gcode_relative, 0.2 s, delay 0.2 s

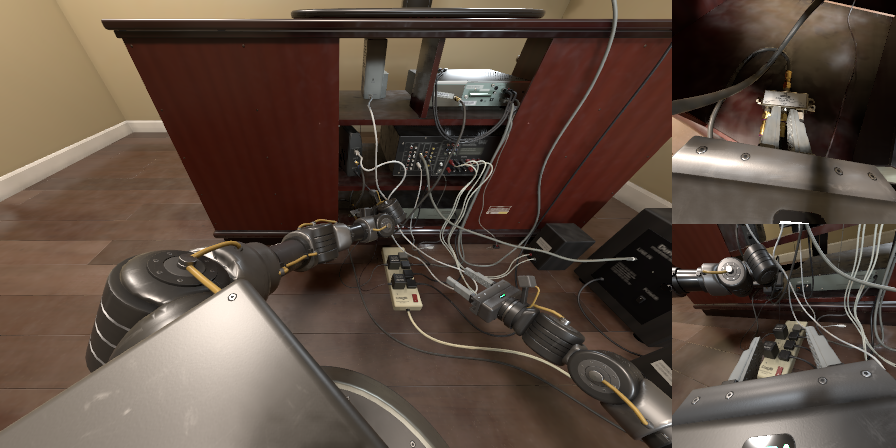R 614 73 97, 32 92 -24, 94 -33 0, 60. L 711 501 21, 22 77 -60, 89 -42 -20, 11. Head 45 41. Camera 110 59 616, 53 53 -66, 70 -71 0

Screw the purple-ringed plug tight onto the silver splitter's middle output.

T2 G91 G1 X0.4 Y-0.1 Z-0.5 A1.1 B1.6 C-0.1 S5.4
